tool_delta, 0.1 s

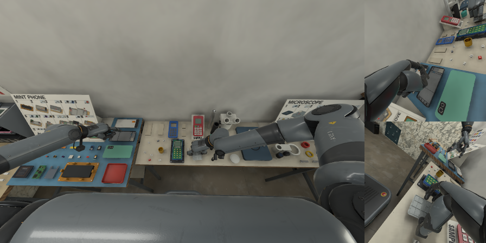R 90 734 260, 0 100 -1, -100 0 3, 30, tips 17 14 112, 27 78 112, 6 45 64, -13 42 57. L -410 617 310, 0 100 1, -58 1 -82, 0, tips 35 -77 95, 30 -110 121, 6 -40 65, -13 -37 59. Base. Camera 757, 0 83 56, 100 0 0

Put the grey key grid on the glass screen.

R500502492500500500485t500503499i500498500m500500499r500501499 L500500500t500500500i500500500m500501500r500500500 B500500500
